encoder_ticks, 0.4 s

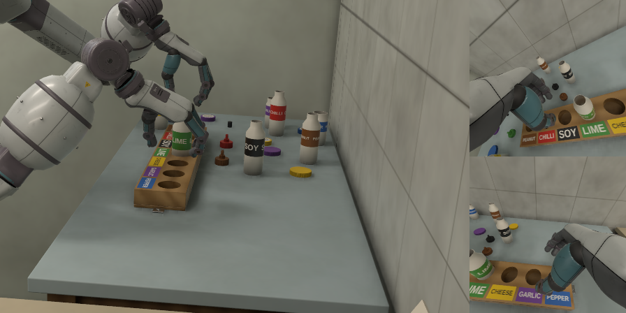R joints 47 13 -22 125 22 -93 48, 650 -1 127, 1 45 -89, 100 -4 -1, 77, tips 22 5 153, 34 103 155, 9 103 155. L joints 56 51 -27 135 32 -108 66, 598 274 166, 1 0 -100, -92 -38 -1, 38, tips 22 -30 153, 34 -88 154, 9 -89 154. Torso joints 455. Base. Camera 1040 -1432 554, -17 94 -29, 98 20 7
2586,2199,1794,3472,2300,985,2592,77,22,5,153,34,103,155,9,103,155,2687,2623,1737,3588,2407,814,2796,38,22,-30,153,34,-88,154,9,-89,154,455,0,0,2048

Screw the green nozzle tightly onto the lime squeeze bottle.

2516,2190,1756,3476,2314,1166,2708,63,22,13,153,34,98,155,9,99,154,2574,2704,1818,3573,2379,821,2909,43,22,-26,153,34,-89,154,9,-90,155,454,0,0,2048
